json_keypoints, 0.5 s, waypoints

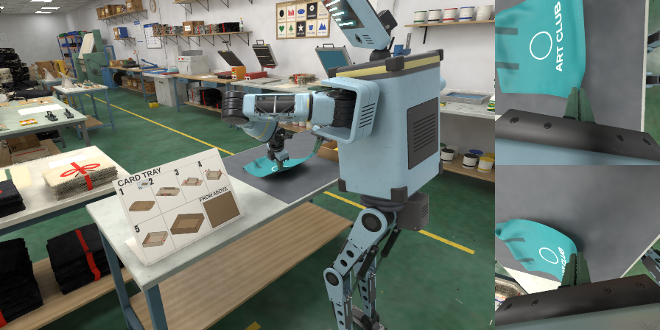R 391 -131 903, 19 36 -91, -91 -29 -30, 1. L 384 139 900, 18 -35 -92, -94 20 -26, 2. Base. Camera -525 1073 1474, 71 -58 -40, -64 -76 -5
{"right": {"points": [368.2, -174.0, 1013.0, 400.6, -127.9, 906.6, 381.2, -134.0, 900.2]}, "left": {"points": [362.5, 180.5, 1010.7, 373.6, 140.8, 897.5, 394.2, 136.4, 903.1]}, "base": [0.0, 0.0, 0.000]}

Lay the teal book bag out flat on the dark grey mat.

{"right": {"points": [309.5, -144.0, 964.5, 328.3, -124.2, 847.2, 310.4, -133.2, 844.5]}, "left": {"points": [304.2, 149.3, 963.6, 303.3, 138.6, 843.7, 322.1, 132.1, 845.8]}, "base": [0.0, 0.2, 0.000]}
